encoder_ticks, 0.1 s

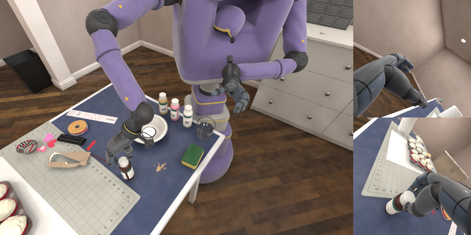R joints 84 49 -121 79 52 -69 127, 509 -477 119, 0 -2 -100, 26 -97 2, 23, tips 16 19 106, 26 58 106, 7 58 106. L joints 45 6 -88 97 132 70 1, 459 -120 305, 56 -82 5, -83 -56 2, 76, tips 17 6 106, 26 -86 107, 7 -86 107. Torso joints 430. Camera 870 -346 689, -68 11 -72, 16 99 1
3000,2607,666,2945,2639,1264,3489,23,16,19,106,26,58,106,7,58,106,2561,2114,1050,3146,3544,2847,2058,76,17,6,106,26,-86,107,7,-86,107,430

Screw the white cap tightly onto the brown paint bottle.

2997,2605,665,2941,2640,1267,3489,10,17,23,105,26,56,105,7,57,106,2562,2114,1050,3146,3545,2847,2057,76,17,6,106,26,-86,107,7,-86,106,430
